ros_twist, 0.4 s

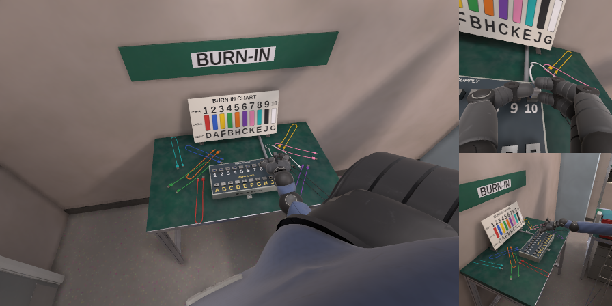R 537 -625 96, 67 -52 -53, -50 -84 20, 3, tips 0 -15 159, 15 8 158, -15 15 162. Base. Head -35 50. Camera 114 -51 952, 53 -36 -77, -57 -82 0

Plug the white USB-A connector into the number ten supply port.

twist: {linear: {x: 0.008, y: 0.007, z: -0.002}, angular: {x: 0.01, y: -0.03, z: -0.02}}
gripper: {position: 0.000}
thumb: {thumb_x: 0.000, thumb_y: 0.000, thumb_z: 0.000}
index: {index_x: 0.000, index_y: 0.000, index_z: 0.000}
middle: {middle_x: 0.000, middle_y: 0.000, middle_z: 0.000}
cmd_vel: {linear: {x: 0.000, y: 0.000}, angular: {z: 0.000}}
head: {pan: 0.00, tilt: 0.00}
